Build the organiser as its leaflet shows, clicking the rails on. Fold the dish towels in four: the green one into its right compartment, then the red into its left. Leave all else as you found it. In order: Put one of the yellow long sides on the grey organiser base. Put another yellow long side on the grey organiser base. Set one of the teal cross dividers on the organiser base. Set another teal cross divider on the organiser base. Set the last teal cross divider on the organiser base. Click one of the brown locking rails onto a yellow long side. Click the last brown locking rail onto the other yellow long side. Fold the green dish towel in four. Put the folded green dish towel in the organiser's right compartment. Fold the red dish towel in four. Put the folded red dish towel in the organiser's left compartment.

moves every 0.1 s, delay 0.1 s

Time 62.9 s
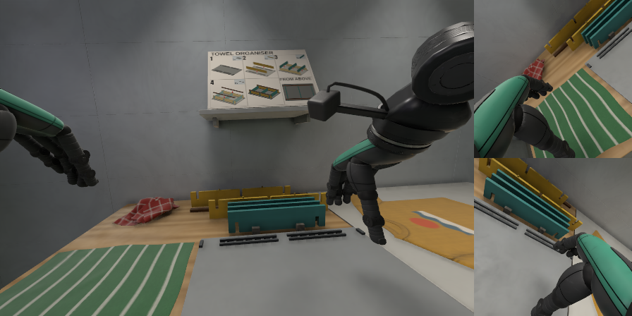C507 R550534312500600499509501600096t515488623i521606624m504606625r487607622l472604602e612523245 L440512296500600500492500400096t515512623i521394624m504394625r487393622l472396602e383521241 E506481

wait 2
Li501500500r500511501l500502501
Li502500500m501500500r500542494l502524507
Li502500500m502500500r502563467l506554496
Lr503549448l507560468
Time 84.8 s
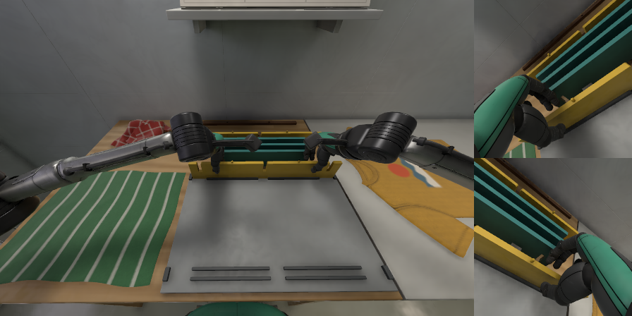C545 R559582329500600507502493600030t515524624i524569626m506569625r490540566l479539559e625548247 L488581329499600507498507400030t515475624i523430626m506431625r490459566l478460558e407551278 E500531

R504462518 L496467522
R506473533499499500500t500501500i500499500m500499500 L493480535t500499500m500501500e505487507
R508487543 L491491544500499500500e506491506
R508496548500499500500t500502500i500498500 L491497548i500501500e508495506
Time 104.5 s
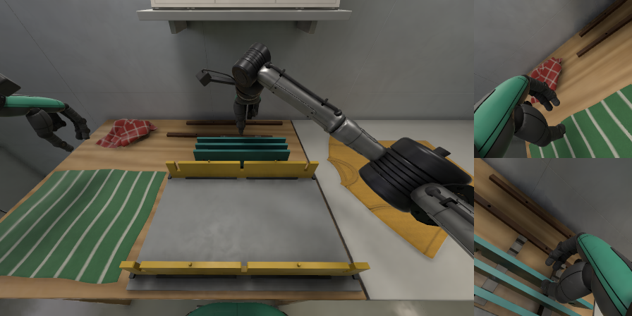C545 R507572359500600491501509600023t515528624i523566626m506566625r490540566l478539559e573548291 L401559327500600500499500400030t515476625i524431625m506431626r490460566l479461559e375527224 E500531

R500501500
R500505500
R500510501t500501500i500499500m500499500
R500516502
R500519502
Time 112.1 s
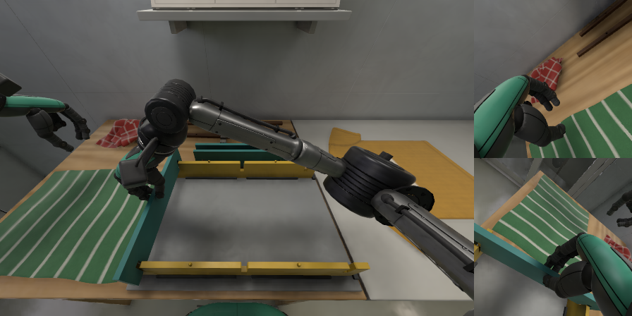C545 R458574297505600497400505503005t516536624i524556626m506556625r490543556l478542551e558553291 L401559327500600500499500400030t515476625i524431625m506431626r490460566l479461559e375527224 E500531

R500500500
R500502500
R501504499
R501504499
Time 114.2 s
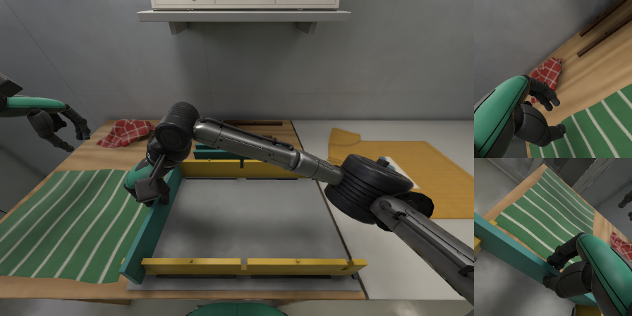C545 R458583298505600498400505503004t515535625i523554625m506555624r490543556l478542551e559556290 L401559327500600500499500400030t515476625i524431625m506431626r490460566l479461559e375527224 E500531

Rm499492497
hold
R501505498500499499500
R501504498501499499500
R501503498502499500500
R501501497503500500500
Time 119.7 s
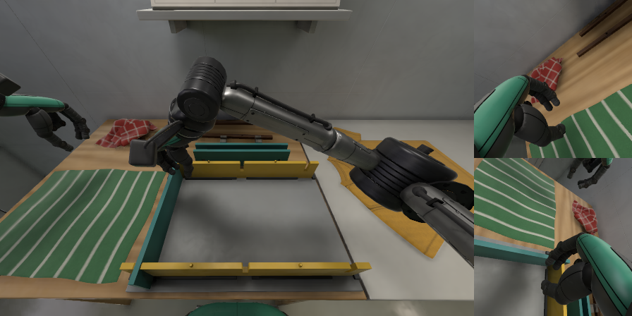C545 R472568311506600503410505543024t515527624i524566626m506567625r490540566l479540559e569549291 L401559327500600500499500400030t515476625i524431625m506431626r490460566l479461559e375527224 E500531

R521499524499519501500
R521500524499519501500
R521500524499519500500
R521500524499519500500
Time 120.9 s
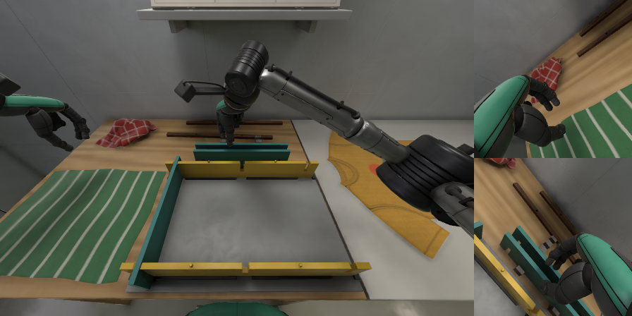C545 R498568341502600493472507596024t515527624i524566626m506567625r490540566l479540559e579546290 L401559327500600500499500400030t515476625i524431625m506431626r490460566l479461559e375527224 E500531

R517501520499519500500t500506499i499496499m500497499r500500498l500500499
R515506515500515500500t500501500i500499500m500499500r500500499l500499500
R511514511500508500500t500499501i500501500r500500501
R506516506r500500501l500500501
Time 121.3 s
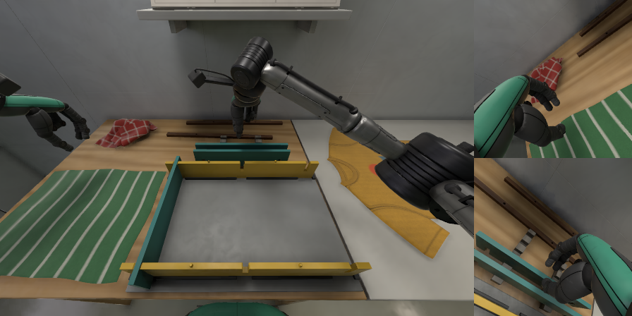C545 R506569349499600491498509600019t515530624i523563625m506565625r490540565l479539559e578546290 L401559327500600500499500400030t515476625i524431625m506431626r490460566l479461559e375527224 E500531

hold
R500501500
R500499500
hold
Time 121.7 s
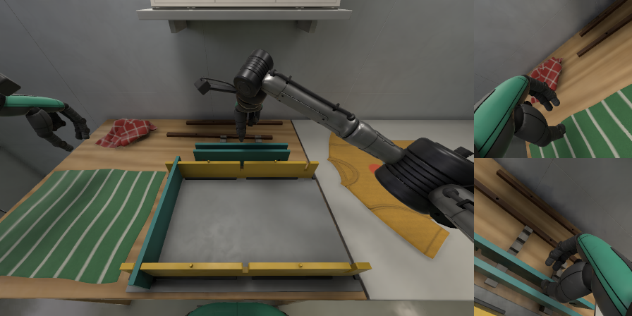C545 R507573351499600491500509600023t515528625i524565625m506565625r490540566l478539560e579548289 L401559327500600500499500400030t515476625i524431625m506431626r490460566l479461559e375527224 E500531

hold
R500505501
R500510501t500501500i500499500
R500515501
R500517501
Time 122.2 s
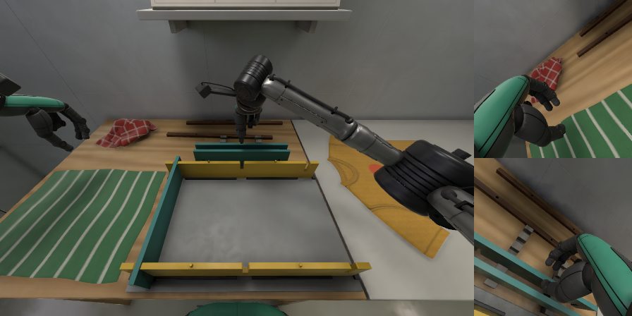C545 R507576351499600491500509600022t515528625i524565625m506565625r490540566l478539560e579548289 L401559327500600500499500400030t515476625i524431625m506431626r490460566l479461559e375527224 E500531

R500517501
R500514500
R500511499e503502498
R500508499t500504500i500497500m500498500
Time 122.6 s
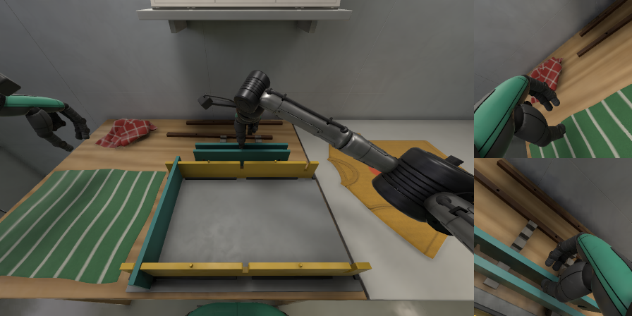C545 R507583351500600491500509600021t515529625i524564625m506565625r490540566l478539560e579551288 L401559327500600500499500400030t515476625i524431625m506431626r490460566l479461559e375527224 E500531

R500504499t500506500i500495500m500496500
R500502498t500506500i500495500m500496500
Rt500506500i500495500m500496500
Rt500506499i500495500m500496500
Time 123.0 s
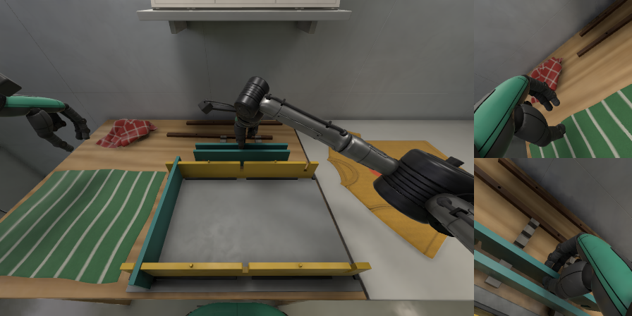C545 R507585351500600491500509600011t515534625i524560625m506561625r490540566l478539560e580552288 L401559327500600500499500400030t515476625i524431625m506431626r490460566l479461559e375527224 E500531

Rt500504500i500495500m500495500
Rt500500499i500500499m500495500
Rt500503499i499497499m500500499
Rt501512496i499494498m500498498r500500499l501500499
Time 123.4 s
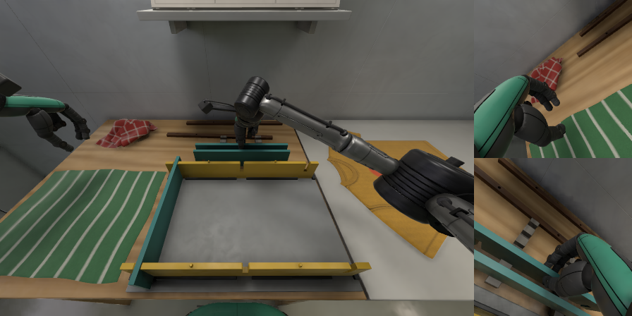C545 R507585351499600491500509600008t515535625i524558626m506557626r490540566l478539560e580552288 L401559327500600500499500400030t515476625i524431625m506431626r490460566l479461559e375527224 E500531

R501498500t501520493i498491497m500495497r500500497l501500497
R501488500t502523491i498489496m499492496
R500475499t502521492m499491496r500500497l501500497
R499459499i498488496r500500497
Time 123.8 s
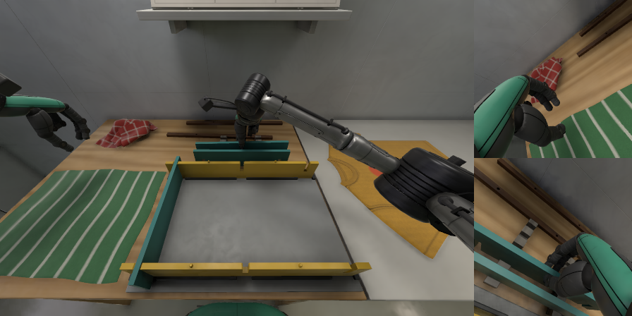C545 R508582351499600491500509600005t515538624i524557626m506558625r490540563l479539557e580551288 L401559327500600500499500400030t515476625i524431625m506431626r490460566l479461559e375527224 E500531

R500448499r500500497l500500498
R500445496500499500500r500500497l500500498
R500451491500497500500e499477504
R500468487500490500500r500501497l500501498e506486501
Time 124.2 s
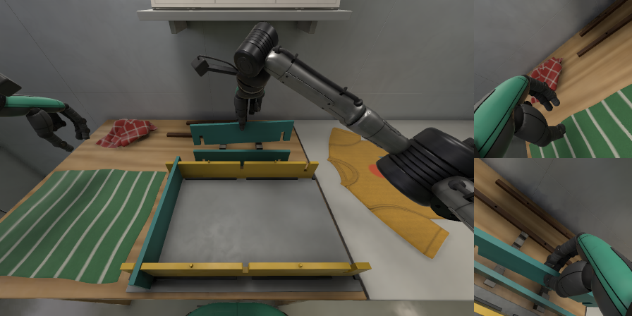C545 R507562350499600492499508600005t515537624i524556626m506558625r490540560l479539554e578544290 L401559327500600500499500400030t515476625i524431625m506431626r490460566l479461559e375527224 E500531

R500485484500484500500e512496497
R501497481500481500500
R500499478500480500500r500501498l500501498
R500501476500480500500
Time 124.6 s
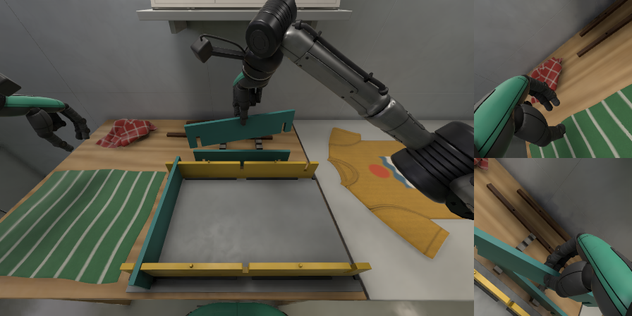C545 R507556343501600492477508597005t515537624i524556626m506558625r490541558l479540553e582541290 L401559327500600500499500400030t515476625i524431625m506431626r490460566l479461559e375527224 E500531

R500500476500480500500
R500500477500481500500r499502499l500501500
R500501477499481500500
R500501477499480500500
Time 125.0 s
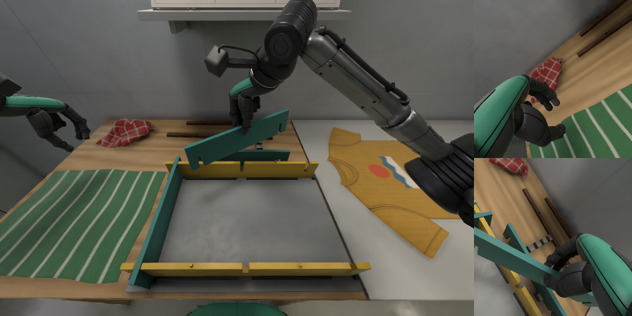C545 R507556333503600493451507587005t515537624i524556626m506558625r490542556l478542551e588544287 L401559327500600500499500400030t515476625i524431625m506431626r490460566l479461559e375527224 E500531

R500501476500480500500
R500500476500480500500
R500500476500480500500
R500500477500481500500
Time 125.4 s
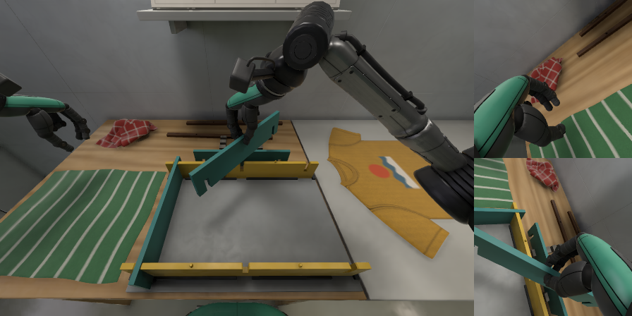C545 R507557323505600495428508569005t515537624i524556626m506558625r490543556l478542551e592546284 L401559327500600500499500400030t515476625i524431625m506431626r490460566l479461559e375527224 E500531

R500501477500481500500
R500501476499480499500
R501500476500480499500
R500500477500480500500e505501496
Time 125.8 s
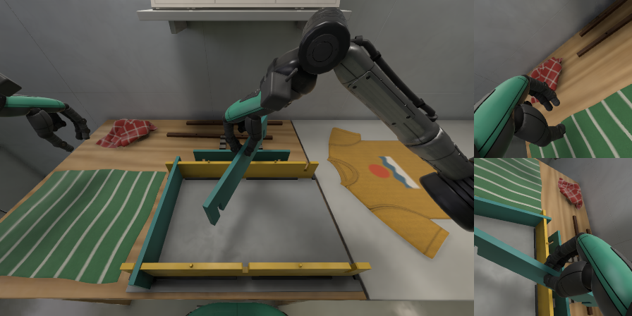C545 R507557314507600496411508546005t515537624i524556626m506558625r490543556l478542551e595549282 L401559327500600500499500400030t515476625i524431625m506431626r490460566l479461559e375527224 E500531

R500501477499481500500t504520492
R500501476499481500500
R500501476500480500500
R500503478500481500500
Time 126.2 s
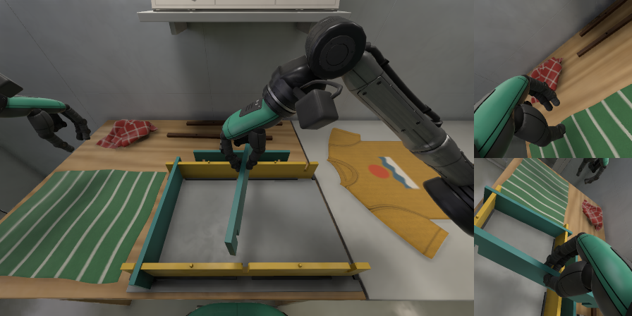C545 R507558304507600499402507519005t515537624i524557626m506558625r490543556l478542551e596550281 L401559327500600500499500400030t515476625i524431625m506431626r490460566l479461559e375527224 E500531

R501507481500483500500
R501514488500490500500
R501518495
R500513498499499499500
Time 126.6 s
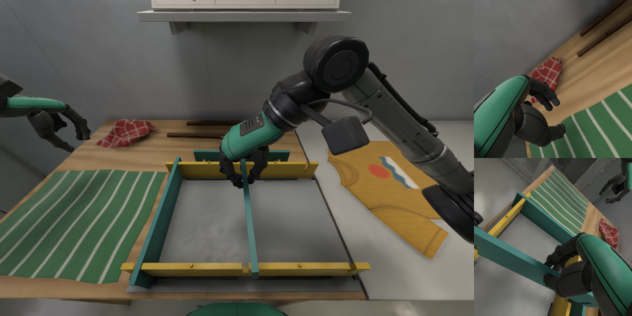C545 R507562298507600501400507500005t515537624i524557626m506558625r490543556l478542551e597553279 L401559327500600500499500400030t515476625i524431625m506431626r490460566l479461559e375527224 E500531

R500505499
R500500500500500500500
R500499500
hold
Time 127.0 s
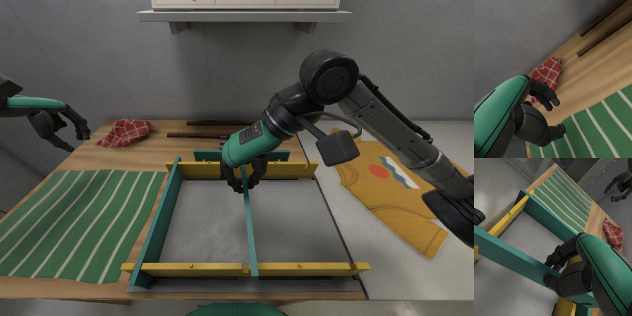C545 R508565297508600500400508499005t515537624i524557626m506558625r490543556l478542551e598555278 L401559327500600500499500400030t515476625i524431625m506431626r490460566l479461559e375527224 E500531

R499500499500501501500
R499502499499502502500
R499503499499502503500
R499504499499502503500
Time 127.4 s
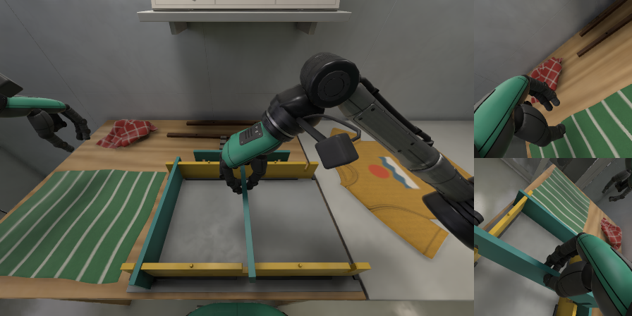C545 R507566297506600499400506501005t515537624i524557626m506558625r490543556l478542551e598555278 L401559327500600500499500400030t515476625i524431625m506431626r490460566l479461559e375527224 E500531

R500506499499501503500
R500509499499501503500
R500512499499501502500i497488495
R501514500499501502500
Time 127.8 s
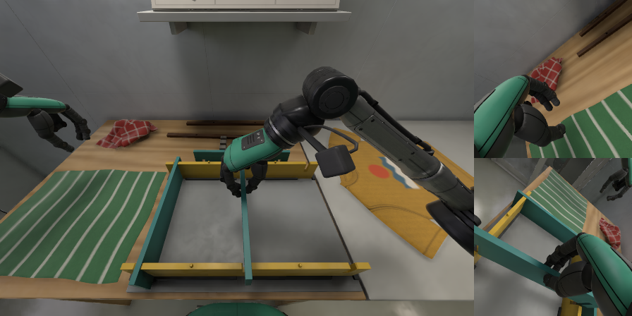C545 R507569297502600498400502503005t515537624i524557626m506558625r490543556l478542551e600558275 L401559327500600500499500400030t515476625i524431625m506431626r490460566l479461559e375527224 E500531

R501514500499501502500
R501513500
R501508500500501501500
hold
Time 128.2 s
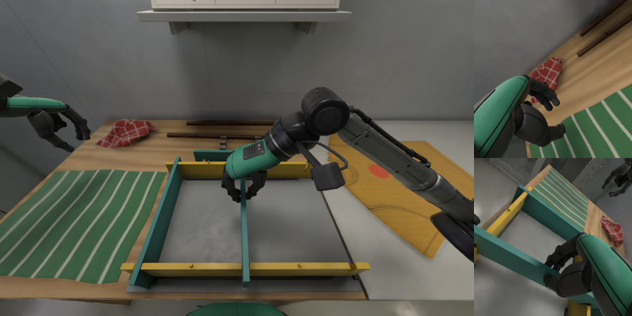C545 R507575297500600497400500504005t515537624i524556626m506558625r490543556l478542551e602561272 L401559327500600500499500400030t515476625i524431625m506431626r490460566l479461559e375527224 E500531

R500500500
hold
hold
R500498499
R500497499501500499500
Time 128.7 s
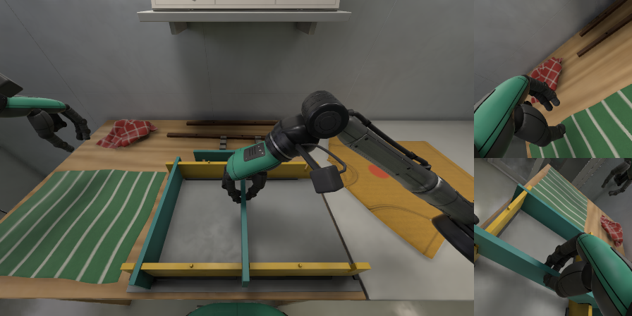C545 R507575297499600497400499505005t515537624i524556626m506558625r490543556l478542551e602561271 L401559327500600500499500400030t515476625i524431625m506431626r490460566l479461559e375527224 E500531

R500500499
R500503499501499500500
R501504500
R502502500
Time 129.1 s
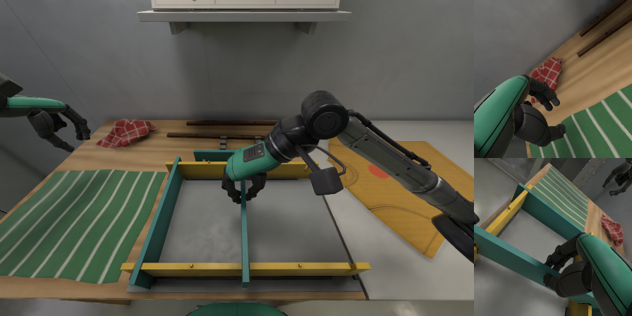C545 R507576297500600498400500504005t515537624i524556626m506558625r490543556l478542551e602561271 L401559327500600500499500400030t515476625i524431625m506431626r490460566l479461559e375527224 E500531

R500501500
hold
R499501500
R500502500
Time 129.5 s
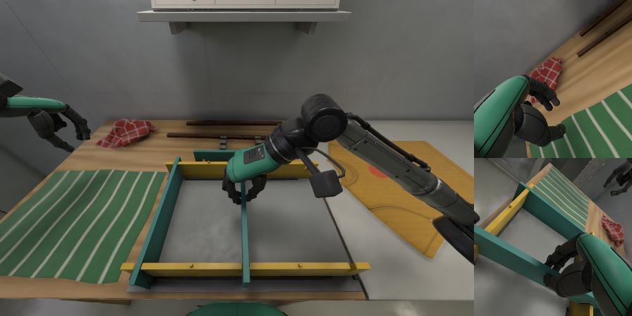C545 R507576297500600498400500504005t515537624i524556626m506558625r490543556l478542551e602562271 L401559327500600500499500400030t515476625i524431625m506431626r490460566l479461559e375527224 E500531

hold
hold
hold
R500504499
R500509499
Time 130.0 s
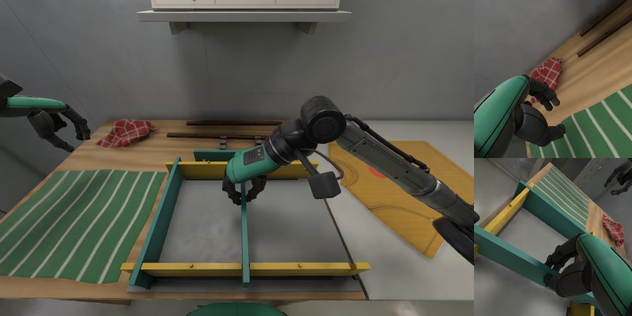C545 R507577297500600498400500504005t515537624i524556626m506558625r490543556l478542551e603562271 L401559327500600500499500400030t515476625i524431625m506431626r490460566l479461559e375527224 E500531

R500511500
R500511500
R500511500
R500510500
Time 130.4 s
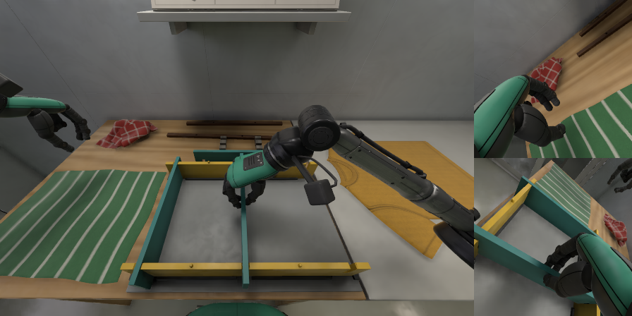C545 R507582297500600498400500504005t515537624i524556626m506558625r490543556l478542551e603563269 L401559327500600500499500400030t515476625i524431625m506431626r490460566l479461559e375527224 E500531

R500506500
hold
hold
Rt503515495i498491497m500494498
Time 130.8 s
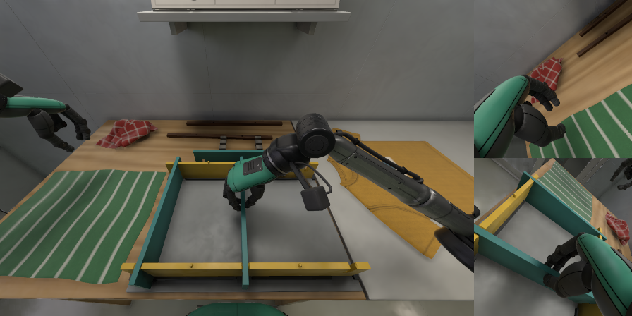C545 R507584297500600498400500504006t515536625i524557626m506558625r490543556l478542551e603565268 L401559327500600500499500400030t515476625i524431625m506431626r490460566l479461559e375527224 E500531

Rt501505499i499497499m500498499
Rt500499500i500501500m500501500
Rt500499500i500501500m500501500
Rt500499500i500502500m500502500
Rt500498500i500502500m500502500
Rt500494500i500506500m500506500r500499501l500499501
Rt500492499i500508499m500507500r500499502l500500503
Rm500504500r500498506l500499504
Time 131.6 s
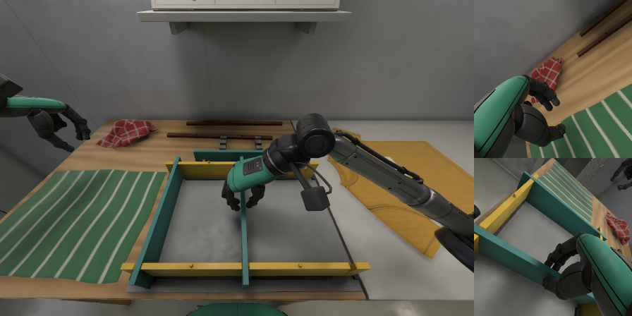C545 R507584297500600498400500504016t515531625i524562626m506563625r490542556l478542552e603565268 L401559327500600500499500400030t515476625i524431625m506431626r490460566l479461559e375527224 E500531

Rt500497500i500503500m500502500r500499504l501498506
Rr501497504l501498504
Rr500498503l501500502
R500498500r500499503l500500502
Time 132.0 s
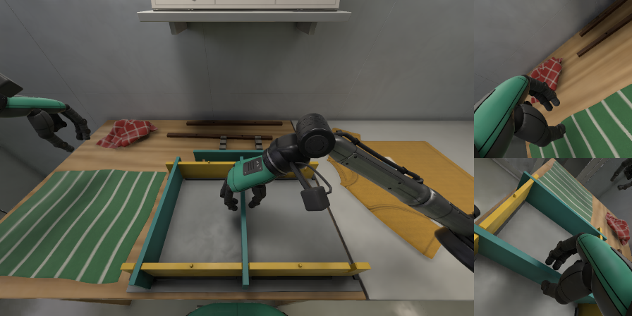C545 R507584297500600498400500504025t515527624i524567626m506566625r490539562l478540558e603565268 L401559327500600500499500400030t515476625i524431625m506431626r490460566l479461559e375527224 E500531

R500489500
R500478500
R500466504500502500500r500501501l501499501
R500462508500504500500r500501501
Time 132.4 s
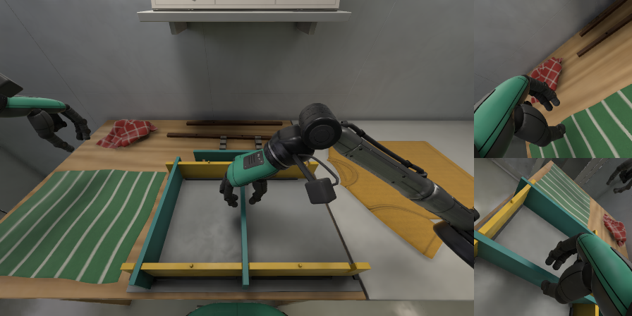C545 R507578297500600498400500504025t515527625i524567626m506567625r490539565l478540559e603563270 L401559327500600500499500400030t515476625i524431625m506431626r490460566l479461559e375527224 E500531

R500472511499510500500r500501501
R500486513499516499500
R500495516499519499500
R500497518499519499500
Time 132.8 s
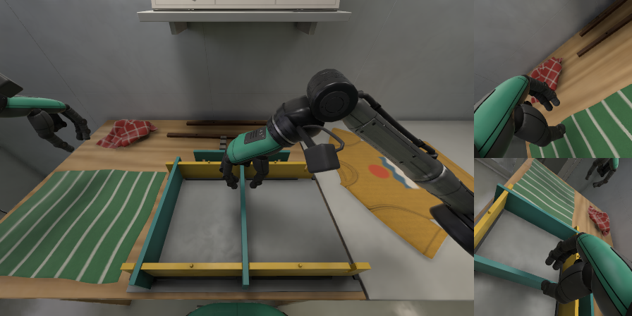C545 R507569302500600497402501521025t515527625i524567626m506567625r490540566l479539560e601558274 L401559327500600500499500400030t515476625i524431625m506431626r490460566l479461559e375527224 E500531

R500499519499519499500e499494505
R499499519500518499500e498494505
R500500520500519499500e497495505
R500499520500519499500t500501500i500499500
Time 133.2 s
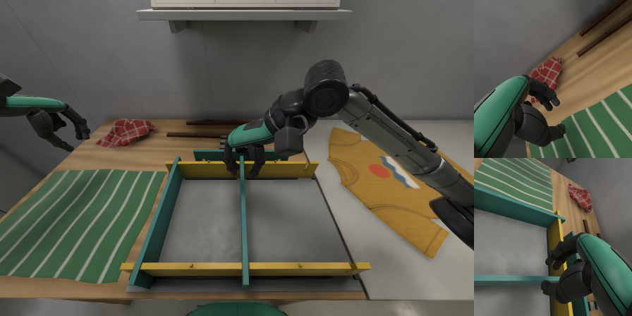C545 R507568310501600496411503546025t515527625i524567626m506567625r490540566l479539560e600556276 L401559327500600500499500400030t515476625i524431625m506431626r490460566l479461559e375527224 E500531

R500500519500519499500
R499499519499518499500
R500500520499518499500
R500499520500519499500
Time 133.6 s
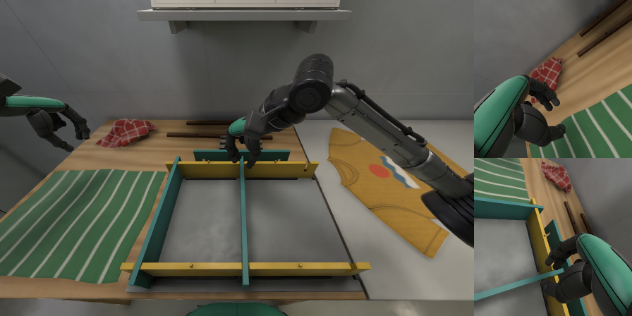C545 R507568318501600494427505568023t515528625i524566626m506567625r490540566l479539560e597554278 L401559327500600500499500400030t515476625i524431625m506431626r490460566l479461559e375527224 E500531

R500499519500519499500
R500499519500519499500
R500500519500519499500
R500500520500519499500
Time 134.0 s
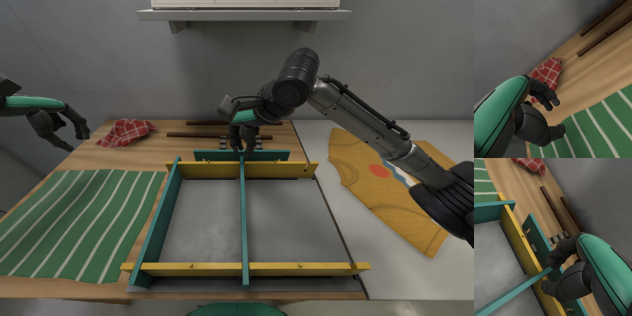C545 R507568327501600493449506586023t515528625i524566626m506567625r490540566l479539560e593553282 L401559327500600500499500400030t515476625i524431625m506431626r490460566l479461559e375527224 E500531

R499500520499519499500
R499499519499519499500
R500499519500518499500
R500500518500518499500m500499500
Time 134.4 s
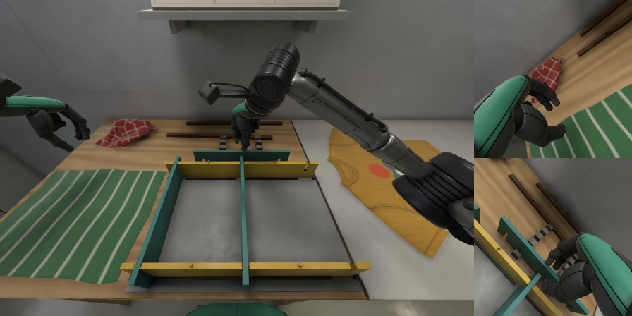C545 R507568335500600491474508596023t515528625i524566626m506567625r490540566l479539560e587552285 L401559327500600500499500400030t515476625i524431625m506431626r490460566l479461559e375527224 E500531

R500502515499519499500
R500503513500518499500
R500510511500511499500
R500516509e498502500
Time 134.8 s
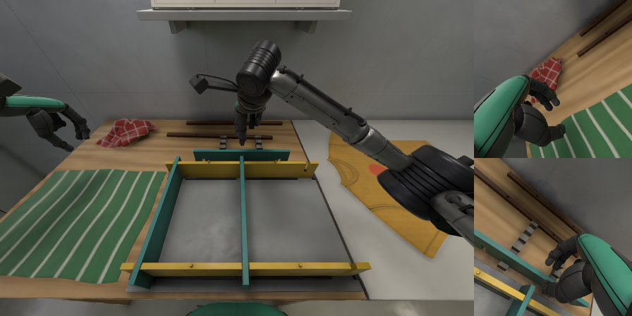C545 R507569341499600491499509600023t515528625i524566626m506566625r490540566l479539560e581550288 L401559327500600500499500400030t515476625i524431625m506431626r490460566l479461559e375527224 E500531

R501513505
R501504502
hold
hold
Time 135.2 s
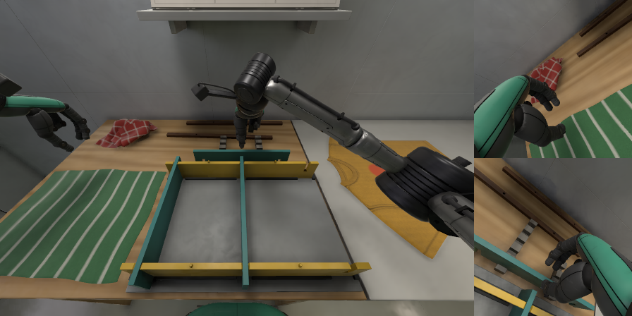C545 R507573343499600490500510600023t515528625i524566626m506566625r490540566l479539560e580551288 L401559327500600500499500400030t515476625i524431625m506431626r490460566l479461559e375527224 E500531

hold
R500505501
R500510501t500501500i500499500
R501515501501501500500m500499500
R501517501
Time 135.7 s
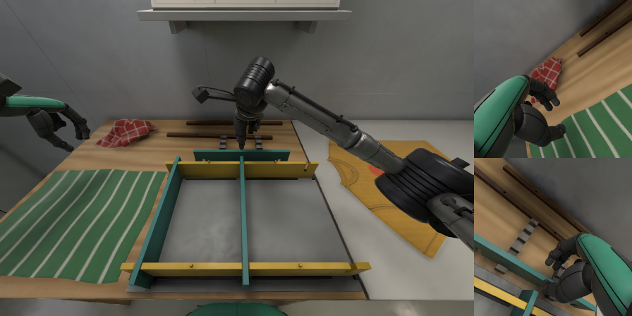C545 R507576343499600491500509600023t515528625i524566626m506566625r490540566l479539560e580552288 L401559327500600500499500400030t515476625i524431625m506431626r490460566l479461559e375527224 E500531

R500517500
R500515500
R500512499
R500509499t500503500i500496500m500498500
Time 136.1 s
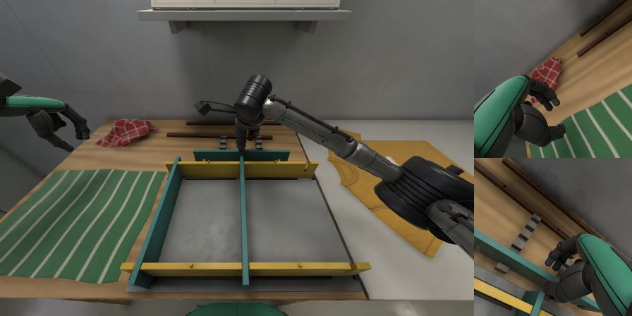C545 R507582344499600491501509600021t515529625i524565626m506565625r490540566l479539560e581555286 L401559327500600500499500400030t515476625i524431625m506431626r490460566l479461559e375527224 E500531

Rt500505500i500494500m500495500
R500501499t500505500i500494500
Rt500505500i500494500m500495500
R500500499t500505500i500494500m500495500
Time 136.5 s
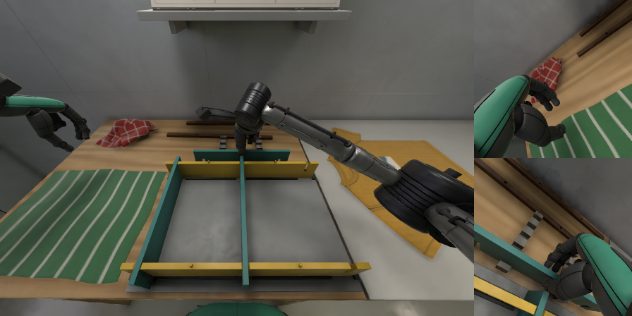C545 R507585343499600492501508600012t515533625i524559626m506561625r490540566l479539560e582556286 L401559327500600500499500400030t515476625i524431625m506431626r490460566l479461559e375527224 E500531

Rt500505500i500493500m500495500
Rt500500499i499499499m500495500
Rt500507498i499495498m500499499l500500499
Rt501516495i498493497m499496498r500501498l500500498
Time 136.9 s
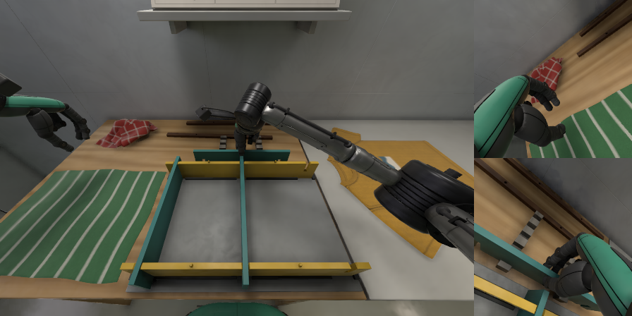C545 R507585343499600492501508600007t515533625i524555627m507556626r490540566l479539560e582556286 L401559327500600500499500400030t515476625i524431625m506431626r490460566l479461559e375527224 E500531

R500498499t502523492i498490496m499493496r500500497l501500497
R500488499t502523491i497488495m499492495r500500497
R500475500m500491495r500500497l501501497
R500458500r500500497e497480508
